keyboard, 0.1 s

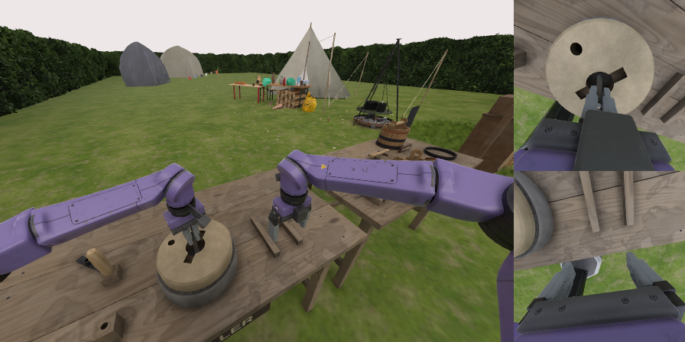R 94 420 342, 0 100 1, 89 0 47, 94. L -197 453 336, 0 100 0, 74 0 67, 11. Base. Camera 615, 0 53 85, 100 0 0

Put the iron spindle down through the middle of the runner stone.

L> f8 x11
